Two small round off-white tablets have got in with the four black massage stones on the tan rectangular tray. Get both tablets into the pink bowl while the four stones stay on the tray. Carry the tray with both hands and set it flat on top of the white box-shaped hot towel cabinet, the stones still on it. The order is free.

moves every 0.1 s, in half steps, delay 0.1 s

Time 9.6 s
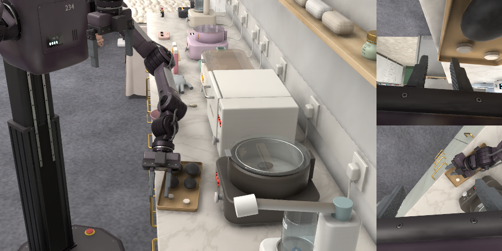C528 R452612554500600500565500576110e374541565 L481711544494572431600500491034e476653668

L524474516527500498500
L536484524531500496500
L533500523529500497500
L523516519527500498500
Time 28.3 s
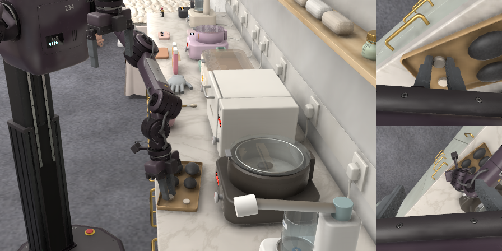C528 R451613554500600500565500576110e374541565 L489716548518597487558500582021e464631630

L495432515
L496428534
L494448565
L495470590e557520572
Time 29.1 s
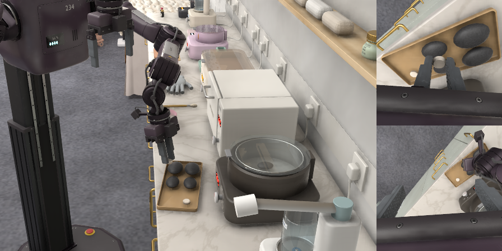C528 R452613554500600500564500576110e374541565 L487701581519597486558500581021e488629659

L490500610e542460584
L490500610e535452583
L491500611e529444583
L491502611e520442582
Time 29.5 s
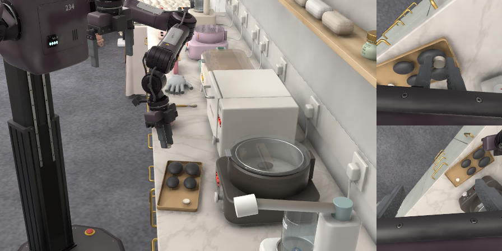C528 R452613554500600500564500576110e374542565 L485701602519597487558500581021e497619679

L490500610e510460589
L489500608e499480595
L490500610
L491500607
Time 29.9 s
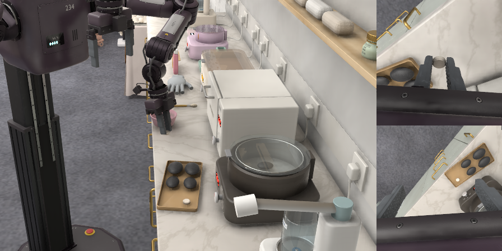C528 R452613554500600500564500576110e374542565 L484701626518597487558500581021e497612702

L491500607
L489500608
L489500608
L490498603
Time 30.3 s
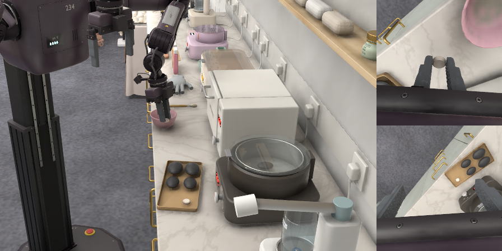C528 R452612554500600500565500576110e374542565 L482701651518597487558500581021e486609728

L489498597
L491500585
L494500561
L496498534
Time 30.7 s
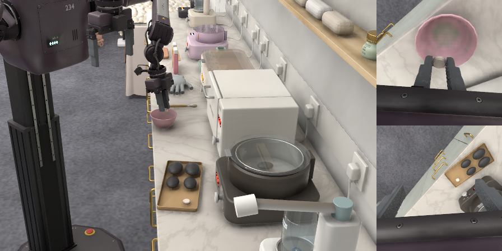C528 R452612555500600500565500576110e374542565 L480701669518597487558500581021e469604747

L498498512502498499500
hold
hold
hold
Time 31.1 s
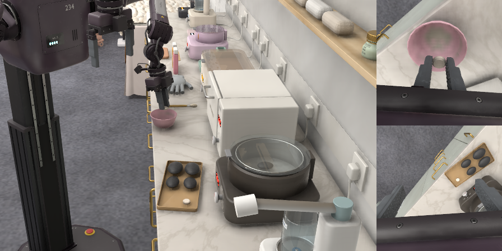C528 R452613554500600500565500576110e374542565 L481701670518598488557499582021e468603748

L496498501
hold
L495500498
hold
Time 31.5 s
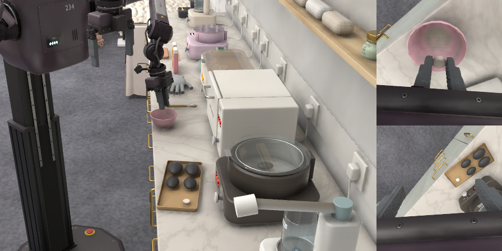C528 R452612554500600500564500576110e374542565 L480701670518597488557500582021e468603748

hold
hold
hold
L497500499
L497506499
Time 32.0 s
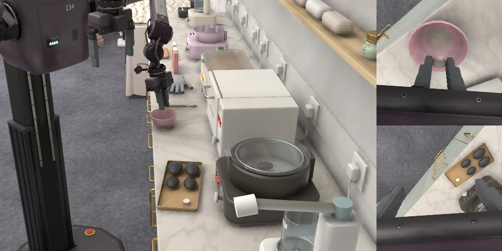C528 R452613554500600500565500576110e374542565 L480701670518598488557500582021e469603748

L498514501
L498528501
L497542499
L497546499
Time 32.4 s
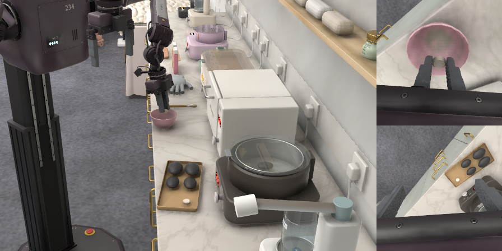C528 R452612554500600500565500576110e374542565 L481706670518598488557500582021e471605746

L498544501
L498532501
L497518499
L497508499
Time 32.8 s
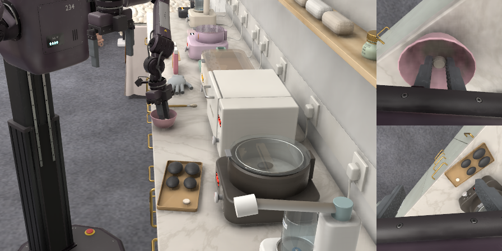C528 R452613554500600500565500576110e374542565 L481715670518598488557500582021e474606743

hold
hold
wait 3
L497498499
hold
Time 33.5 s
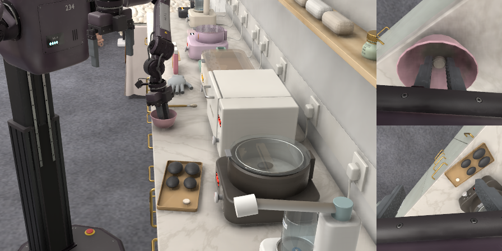C528 R452612554500600500565500576110e374542565 L481716670518598488557500582021e474607743

hold
hold
L497498499500500500513
hold
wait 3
